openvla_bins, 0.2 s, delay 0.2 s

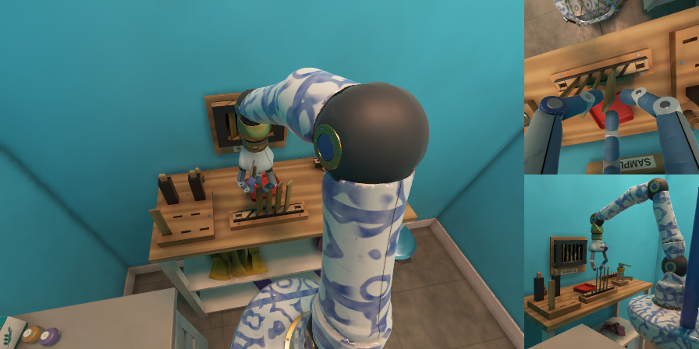R -12 33 692, 2 70 72, -81 -40 42, 24, tips 0 -21 146, 17 10 146, -17 10 146. Base. Camera 708, 0 -67 -74

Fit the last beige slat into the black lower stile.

111 125 119 128 138 139 52 128 128 128 128 128 128 128 128 128 128 128 128
